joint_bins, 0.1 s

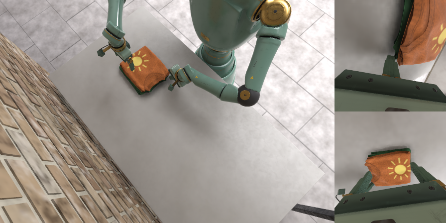R joints 82 28 -73 82 115 -119 -89, 548 -159 1005, 4 0 -100, 1 -100 0, 107. L joints 66 31 -97 104 75 -51 87, 393 1 838, 7 -53 -85, -9 -85 52, 0. Torso joints 362. Base. Camera 729 443 1979, -15 -26 -95, -74 67 -6

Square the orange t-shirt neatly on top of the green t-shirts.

128 128 128 128 128 128 128 249 128 126 128 127 128 128 129 0 128 128 128 128
